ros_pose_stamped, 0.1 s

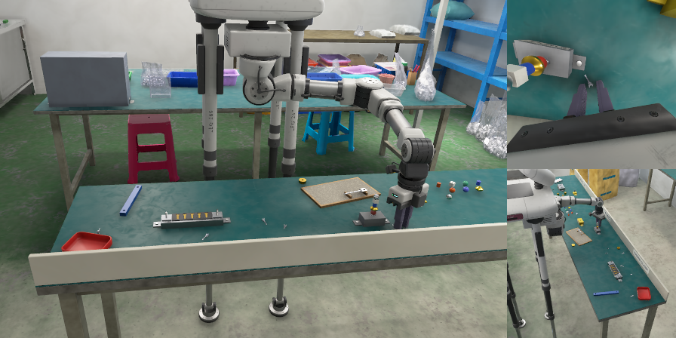R 682 348 865, 2 0 -100, -42 91 0, 19. Base. Camera 1574 -232 1502, -88 15 -44, 15 99 4
pose: {position: {x: 0.6821, y: 0.3484, z: 0.8653}, orientation: {x: -0.215, y: 0.977, z: 0.000, w: 0.009}}
gripper: {position: 0.0194}
base: {forward: 0.0000, left: 0.0000, turn_left: 0.000}

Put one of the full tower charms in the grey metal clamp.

pose: {position: {x: 0.6821, y: 0.3485, z: 0.8653}, orientation: {x: -0.215, y: 0.977, z: 0.002, w: 0.003}}
gripper: {position: 0.0074}
